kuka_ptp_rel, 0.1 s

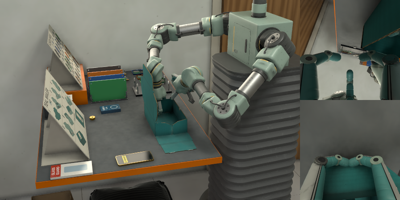R joints 83 26 -108 96 -122 91 79, 466 -135 7, -9 -9 -99, -83 56 3, 6, tips 0 -9 129, 6 1 128, -14 10 130. L joints 51 21 -71 119 -138 65 112, 368 -136 110, 2 -80 -60, 73 43 -54, 48, tips 0 32 132, 28 -16 133, -27 -16 133. Torso joints 420. Base. Camera 993 1624 887, -24 -88 -40, -96 28 -3

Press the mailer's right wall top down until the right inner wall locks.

R: GRIP(3.9)
L: PTP_REL {A1 -0.28, A2 -0.06, A3 -0.52, A4 -0.40, A5 -0.35, A6 -0.41, A7 -1.12}
L: GRIP(48.3)
